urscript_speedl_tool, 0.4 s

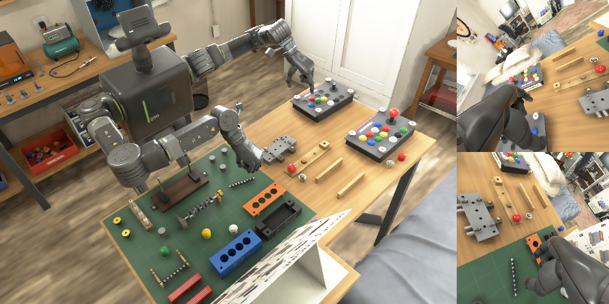R -20 838 767, -23 97 8, 91 24 -34, 19, tips 14 23 124, 15 71 126, 6 43 74, -10 41 66, -22 39 60. L 203 746 1074, 0 100 -1, -83 0 55, 52, tips 15 -1 124, 16 -94 127, 6 -44 75, -10 -40 66, -21 -39 60. Base. Camera 1735, -7 70 71, 99 10 0

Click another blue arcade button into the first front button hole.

speedl(in_tool([-0.001, 0.001, 0.000, 0.00, 0.00, 0.00]), a=5) # right
rq_move(205) # right
set_thumb([0.000, 0.000, 0.000]) # right
set_index([0.000, 0.000, 0.000]) # right
set_middle([0.000, 0.000, 0.000]) # right
set_ring([0.000, 0.000, 0.000]) # right
set_little([0.000, 0.000, 0.000]) # right
speedl(in_tool([0.167, -0.107, 0.049, 0.00, 0.00, 0.12]), a=5) # left
rq_move(176) # left
set_thumb([-0.001, -0.028, 0.000]) # left
set_index([-0.001, 0.031, 0.001]) # left
set_middle([0.000, 0.000, 0.000]) # left
set_ring([0.000, 0.000, 0.000]) # left
set_little([0.000, 0.000, 0.000]) # left
set_base([0.000, 0.000, 0.000])
